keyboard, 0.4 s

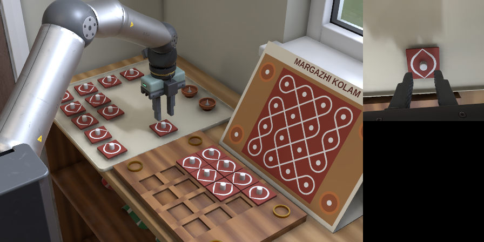R -50 785 1200, 0 100 0, 81 0 58, 31. Camera 851, 0 56 83, 100 0 0

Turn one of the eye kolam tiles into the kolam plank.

> a3 f4 w3 e1
